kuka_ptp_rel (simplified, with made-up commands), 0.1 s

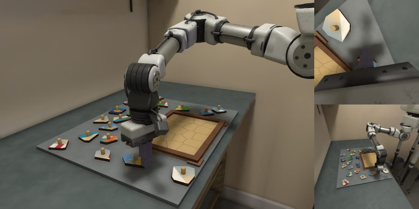R joints 24 100 -103 122 92 -74 114, 575 236 45, 0 0 -100, 30 95 0, 0. Torso joints 632. Base. Camera 294 650 390, 48 -81 -35, -86 -50 -1

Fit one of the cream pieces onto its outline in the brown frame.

PTP_REL {A1 0.50, A2 0.52, A3 1.13, A4 -0.18, A5 1.08, A6 -0.71, A7 -0.24}
GRIP(26.3)
